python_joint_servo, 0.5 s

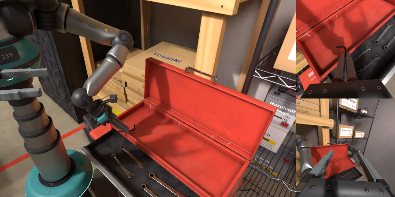R joints 15 14 -1 140 -114 71 -17, 383 -9 1144, 53 84 -7, 85 -53 2, 80. L joints 63 45 -112 117 -153 95 142, 340 245 780, 36 50 -79, 80 -60 -1, 5. Torso joints 258. Camera 828 -111 1376, -57 57 -59, 72 70 -1
right.servo_j([0.262, 0.241, -0.014, 2.441, -1.993, 1.235, -0.300])
right.gripper.move(0.080)
left.servo_j([1.094, 0.786, -1.953, 2.046, -2.678, 1.665, 2.475])
left.gripper.move(0.005)
torso.move(0.258)

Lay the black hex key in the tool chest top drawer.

right.servo_j([0.264, 0.242, -0.014, 2.441, -1.992, 1.236, -0.298])
left.servo_j([0.952, 0.558, -2.000, 1.990, -2.753, 1.768, 2.636])
left.gripper.move(0.000)
